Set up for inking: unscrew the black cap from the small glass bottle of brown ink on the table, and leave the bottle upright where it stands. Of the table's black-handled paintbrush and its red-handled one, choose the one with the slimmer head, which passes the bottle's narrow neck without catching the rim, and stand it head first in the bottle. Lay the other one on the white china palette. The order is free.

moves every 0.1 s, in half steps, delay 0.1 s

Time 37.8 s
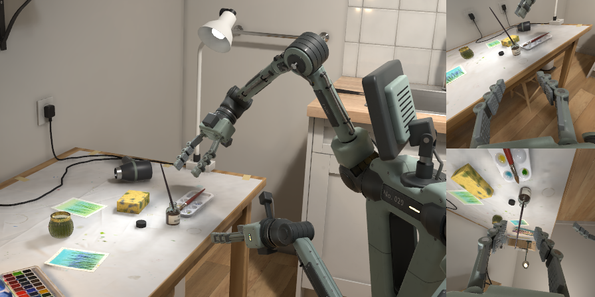C517 R483643680446566448570500428060e552562647 L510669623445537574580500560071e583689515

R533440531e507498488
R520460519e510496497
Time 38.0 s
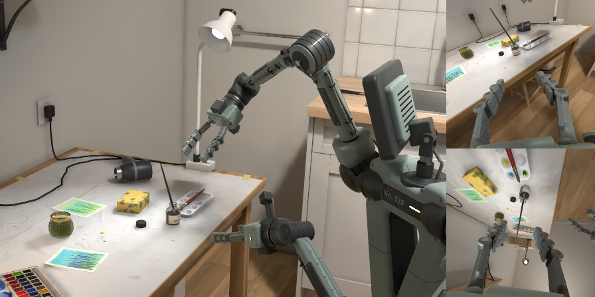C517 R489634685446566448569500428060e555560646 L510669623445537574580500560071e583689515

R510480511
R502494504500500500500
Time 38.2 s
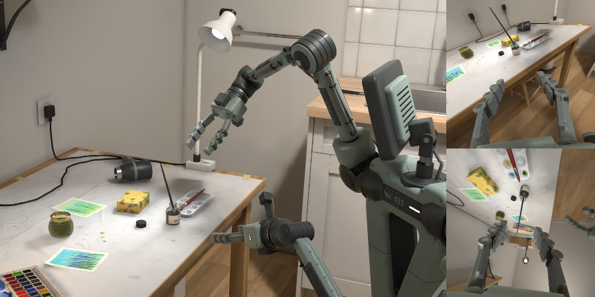C517 R490631686446566448570500428060e556560646 L510669623445537574580500560071e583689515

hold
hold
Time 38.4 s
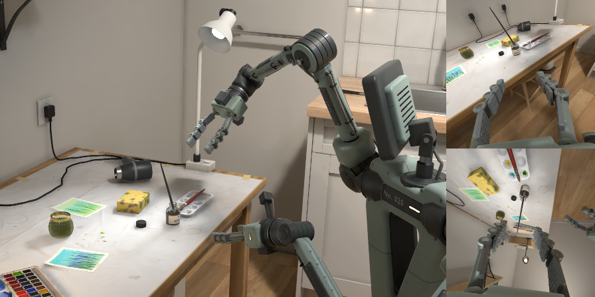C517 R490632686446566448569500428060e556560646 L510669623445537574580500560071e583689515

hold
hold
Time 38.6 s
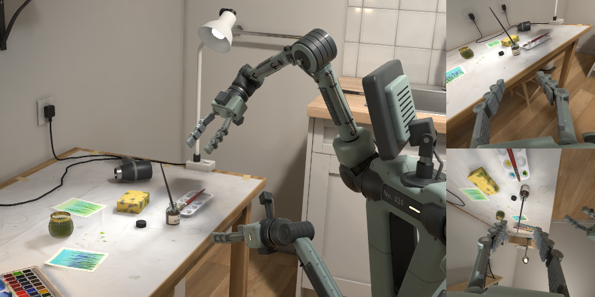C517 R490632686446566448569500428060e556560646 L510669623445537574580500560070e583689515

hold
hold
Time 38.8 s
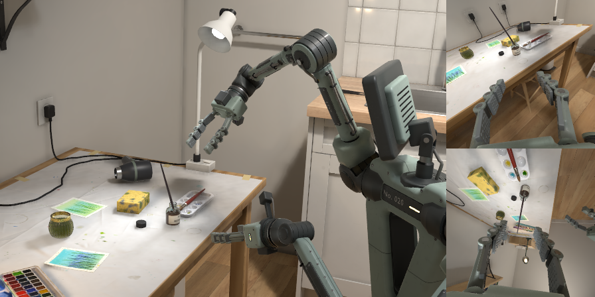C517 R490632686446566448569500428060e556560646 L510669623445537574580500560070e583689515

hold
hold
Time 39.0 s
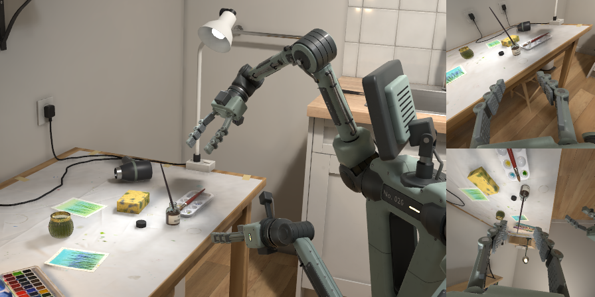C517 R490632686446566448569500428060e556560646 L510669623445537574580500560070e583689515

hold
hold
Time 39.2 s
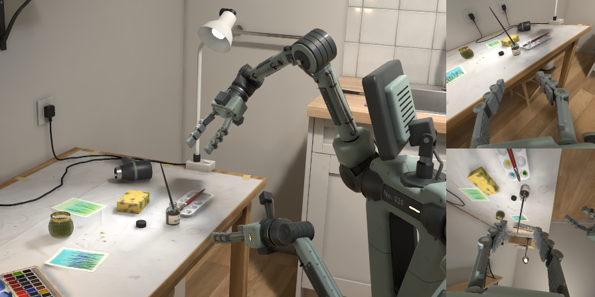C517 R490632686446566448569500428060e556560646 L510669623445537574580500560070e583689515

done
